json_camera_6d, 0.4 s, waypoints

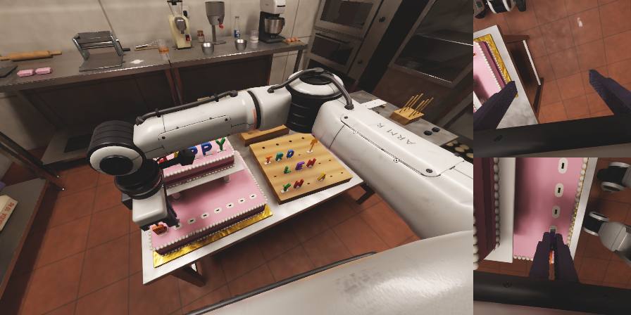R -169 160 419, -2 67 74, 39 69 -61, 8. L -481 63 259, 0 67 74, -97 19 -18, 128. Base. Head -15 48. Camera 554, 0 -67 -74
{"right": {"position": [-0.169, 0.160, 0.419], "rotation": [0.921, -0.281, 0.271, 0.390, 0.689, -0.611], "gripper": 0.008}, "left": {"position": [-0.481, 0.063, 0.259], "rotation": [0.259, 0.717, -0.648, -0.966, 0.188, -0.177], "gripper": 0.128}, "base": [0.000, 0.000, 0.000], "head": [-0.261, 0.837]}

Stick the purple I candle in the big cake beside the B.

{"right": {"position": [-0.168, 0.172, 0.433], "rotation": [0.921, -0.285, 0.267, 0.391, 0.684, -0.616], "gripper": 0.007}, "left": {"position": [-0.481, 0.062, 0.260], "rotation": [0.259, 0.715, -0.649, -0.966, 0.189, -0.177], "gripper": 0.128}, "base": [0.000, 0.000, 0.000], "head": [-0.263, 0.837]}
